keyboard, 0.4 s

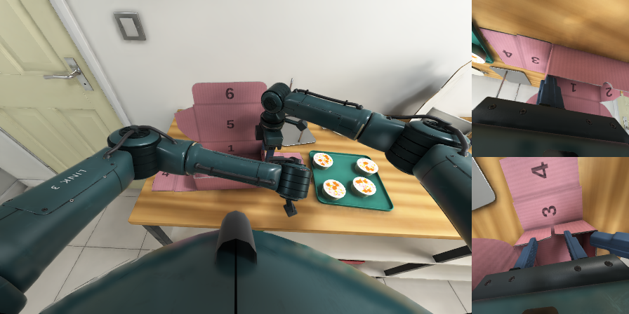R 105 453 417, 1 100 0, 7 0 -100, 53. L 102 443 336, -3 74 68, -100 0 -5, 0. Base. Head 0 49. Camera 534, 0 75 66, 100 0 0

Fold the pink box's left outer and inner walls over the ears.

R> d2 z2 L> a79 r20 s16 k4
